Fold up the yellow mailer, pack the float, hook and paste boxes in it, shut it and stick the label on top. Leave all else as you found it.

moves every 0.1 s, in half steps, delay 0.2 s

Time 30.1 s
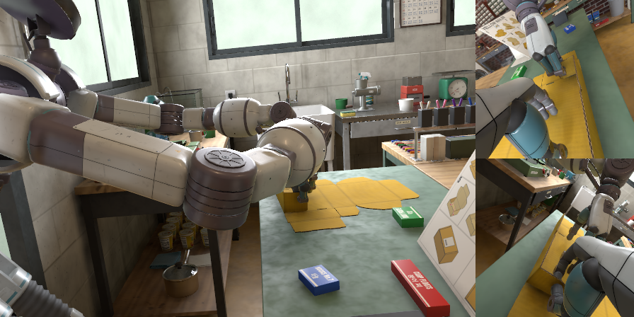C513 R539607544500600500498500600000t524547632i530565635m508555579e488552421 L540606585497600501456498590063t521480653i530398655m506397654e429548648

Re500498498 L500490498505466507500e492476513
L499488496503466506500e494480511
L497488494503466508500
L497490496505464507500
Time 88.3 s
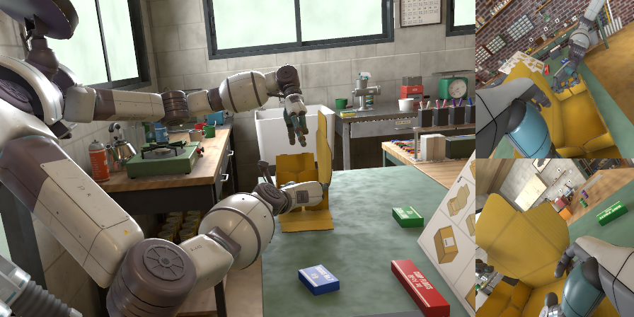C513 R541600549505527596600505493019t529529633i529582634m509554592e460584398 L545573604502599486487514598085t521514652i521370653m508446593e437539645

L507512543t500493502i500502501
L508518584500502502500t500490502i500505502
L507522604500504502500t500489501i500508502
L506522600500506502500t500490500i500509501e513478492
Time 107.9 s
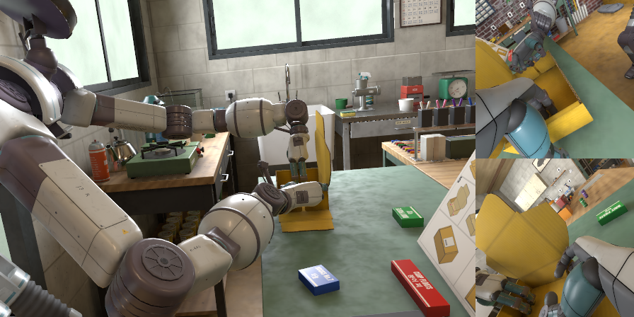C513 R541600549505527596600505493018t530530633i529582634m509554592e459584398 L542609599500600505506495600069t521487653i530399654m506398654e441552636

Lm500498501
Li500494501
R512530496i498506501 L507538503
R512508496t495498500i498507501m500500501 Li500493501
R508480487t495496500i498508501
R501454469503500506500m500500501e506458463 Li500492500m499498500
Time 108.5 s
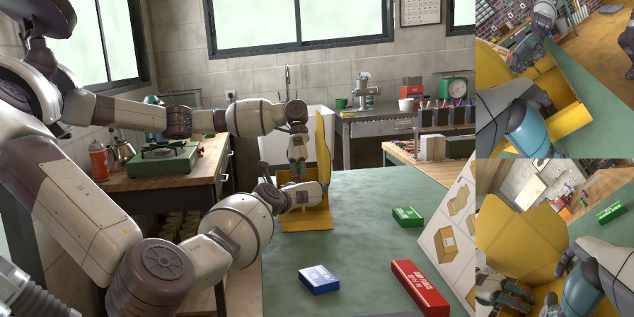C513 R541600549505527596600505493018t529530633i529582634m509554592e460583398 L542609599500600505505495600069t521487653i530399655m506397655e440552636

R487432460498496500500t499498500i498503500e511430443
R473424460489490494500t500498500i498503500e518404436 L502536502
R462422466482484489500i498502500 L502534502i499492501m499499501
R459424470476480488500i499501500 Li498492501
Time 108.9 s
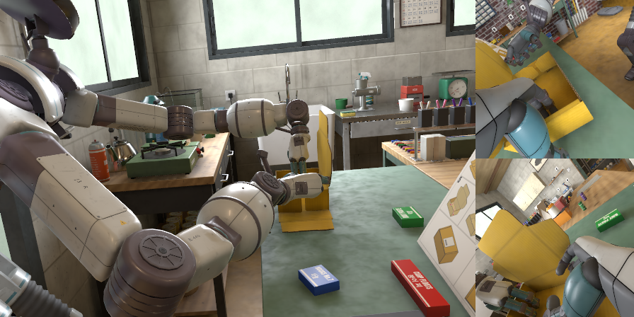C513 R539590543504527596600507494026t524526633i526590635m509554593e461575391 L543609599499600504506496600070t521487653i531398654m506396654e441552636

R457426473473478486500
R457426473473476484500e506386452 Li498492500
R457426473475476486500e497406460 Li498492500
R455424473473476486500e494406464 L504536499
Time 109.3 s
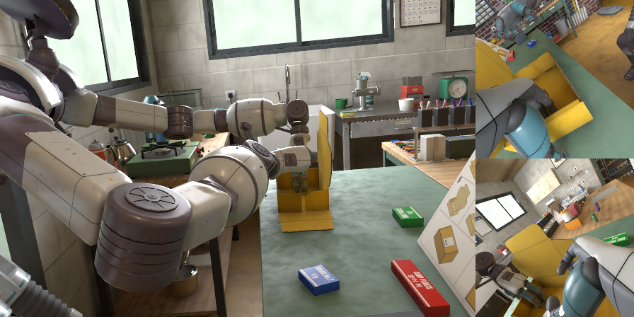C513 R528571535495544590600496507028t524525633i525592635m509554593e465546377 L542609599499600504506496600070t521487653i530398655m505396654e441552636

R455422475473476484500e495396468 Lm500500501
R455422475473476484500e494390475 Li498491500
R460432476473478484500
R470446477473478484500
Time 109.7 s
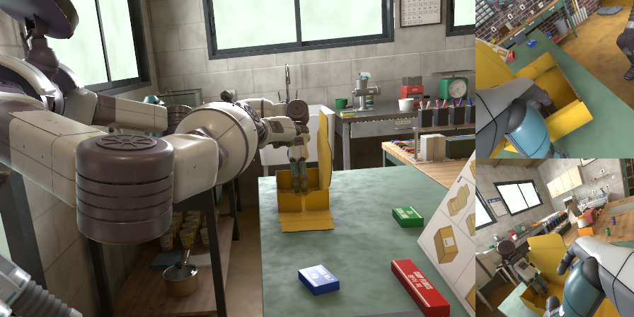C513 R517555529488560579596487525028t524525633i525592635m509554593e463526370 L542609599500600504506496600070t521487653i530398655m505396654e441552636

R484476478475476484500 Lm500500501
R505510481477474486500 Li498490500
R526544486479474485500
R541568489481476483500e515494516 Lm500501501
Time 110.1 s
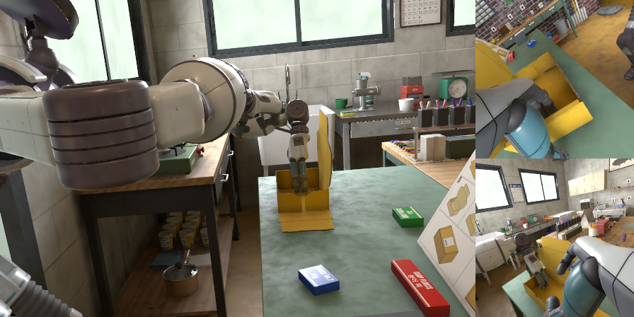C513 R510546524486573566590482540028t524525633i525592635m509554593e461516367 L542609599500600504506496600070t521487653i530398655m505396654e441552636

R547582490481476483500
R549584490481474481500 Li497489500
R547586488479474481500
R547588488479476481500e522510523
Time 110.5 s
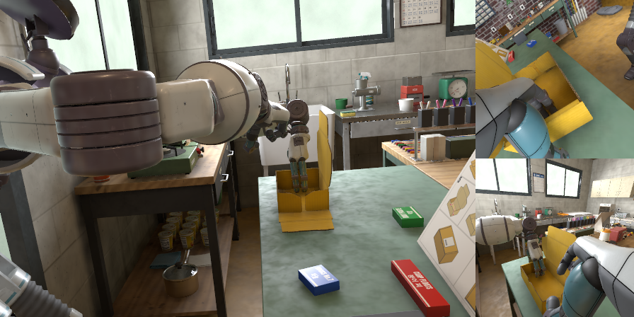C513 R517560520485585550576478560028t524525633i525592635m509554593e465515371 L543609599500600504507496600070t521487653i530398655m505396655e441552637

R547588488481476483500 Li498492499m501500500
R547586490481476481500 Li499493499
R547586488481476481500
R545586489481476481500e523520529 Li499494500
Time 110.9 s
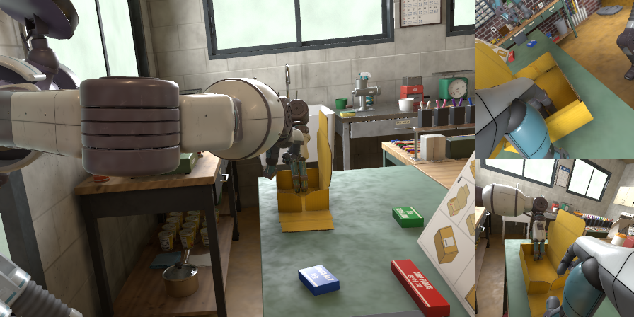C513 R525576517489592537563478575028t524525633i525592635m509554593e468517375 L543609599500600504506496600072t521487653i529394655m506397655e441552636

R545586489481476481500e523520531 Li499495501
R543586489481476483500e524524533 Lm500500501
R537584492484480486500e519524527 Li499496501
R527582493488488490500
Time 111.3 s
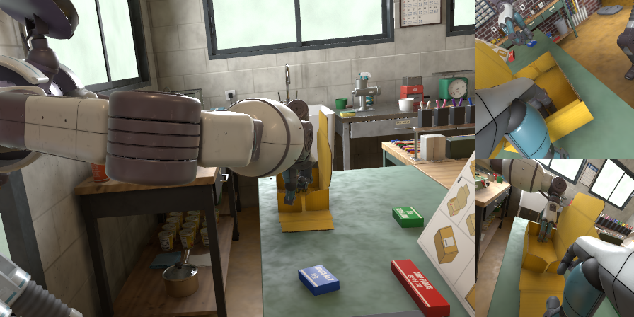C513 R534593513497597522545482587028t524525633i525592635m509554593e473522381 L543609599500600504506496600072t521487653i530394654m506397654e441552636

R517576495493494493500 Li499497500m499500501
R508574497
R506558499 Li499498501m499500501
R504534501500500500500
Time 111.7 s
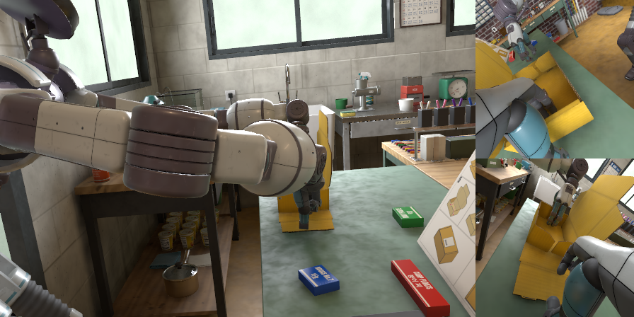C513 R539612511503599513534487593028t524525633i525592635m509554593e477530386 L543609599500600504506496600071t521487653i529395654m506397654e441552636

hold
Rt499498503
L505538503i500498500
R504524501e500504500 Lm500498500
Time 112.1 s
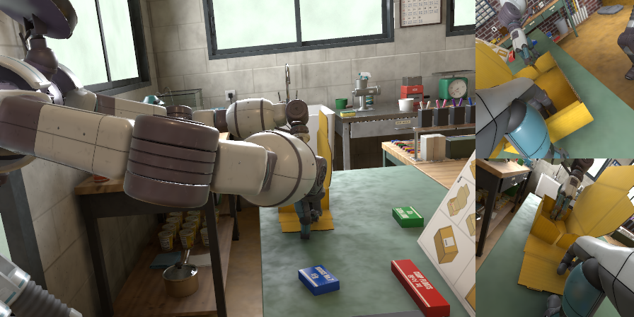C513 R539615511503599512534488593027t524526631i525592635m509554593e477531387 L542609598500600504506496600070t521487653i529396655m506398655e441552636

R506528499t499497504 Li501498500
R507508503500500502500
hold
R507510503502500500500t499496503 Li501499501m500498501
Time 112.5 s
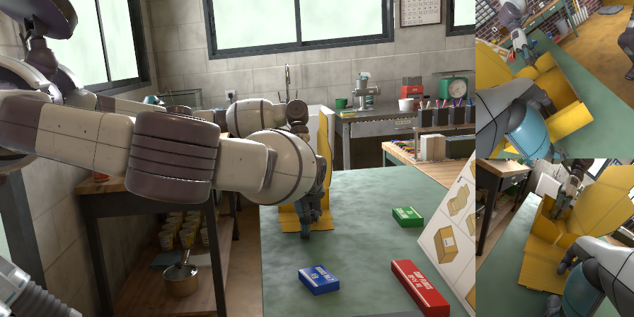C513 R539615511503599512534488593027t524526631i525592635m509554593e477530387 L542609598500600504506496600071t521487653i529395654m506398654e441552636

Li500500501
Lm499498501
Li500501501
hold
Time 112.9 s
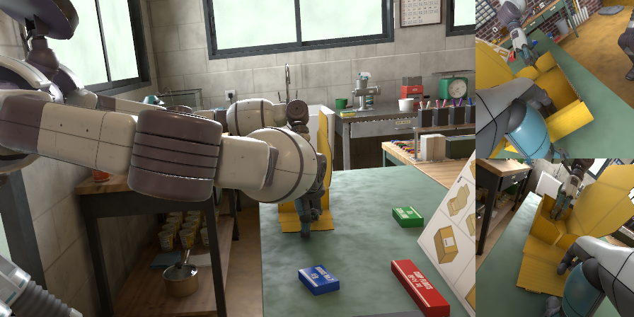C513 R539614511503599511534489593028t524525634i525592635m509554593e478530388 L543609599500600504506496600071t521487653i530395655m506397655e441552636

R506512501 Li500501500
R507512505
R508510509 Li500501500m500497500
R508512511t499499501
R506508499 Li500501501
R503510495t499500500 Li500502501
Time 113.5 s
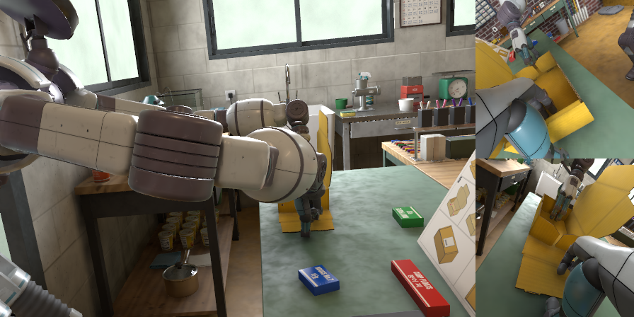C513 R540614512503599511534489593030t524523635i525592635m509554593e478530389 L543609598500600504506496600070t521487653i530396654m506398654e441552636

Rt499500500
hold
Lm500498501
Rt501500500 Li500502501
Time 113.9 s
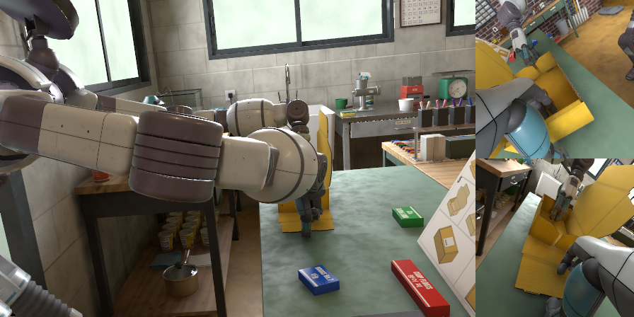C513 R540614512503599511534488593029t523524634i525592635m509554593e478530388 L543609598500600504506496600071t521487653i530396654m506396654e441552636

R505510503
R501510506 Li499503501
R497506509
R499498508
R503488508t501500500
R506478509 Li499503500
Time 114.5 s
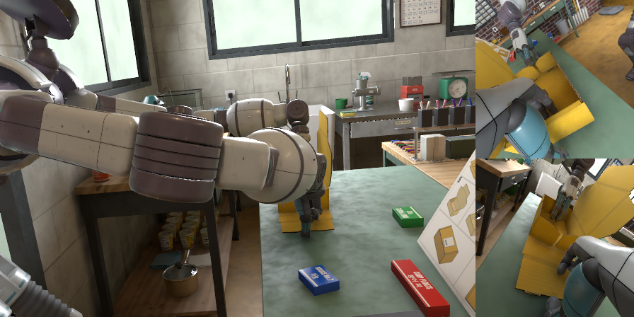C513 R539614512503599511534488593028t524524634i525592635m509554593e478530388 L543609598500600504506496600071t521487653i530396655m506396655e441552636

R504476512
R504476513
R505476515
R507478519e510482513
